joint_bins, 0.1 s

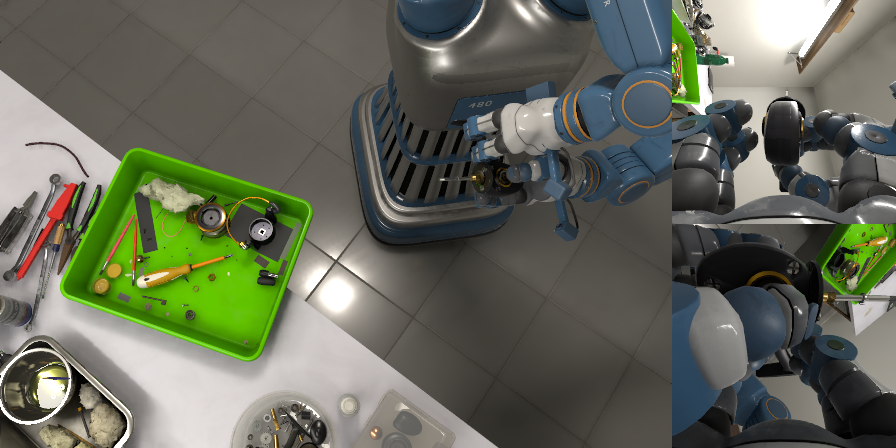R joints -47 31 -33 96 -27 89 113, 400 -159 272, -25 -51 -82, 10 -86 50, 9, tips 0 -20 115, 16 8 119, -14 16 116. L joints 32 77 57 109 67 38 30, 447 -144 247, 5 -94 34, 16 34 92, 50, tips 0 37 116, 15 -35 117, -15 -35 117. Torso joints 86. Camera 687 -402 901, -31 4 -95, 14 99 0

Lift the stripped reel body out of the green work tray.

128 128 128 128 128 128 128 0 128 128 128 128 128 128 128 128 128 128 128 128 128 128 128 128 106 128 126 128 128 130 128 128 130 128 128
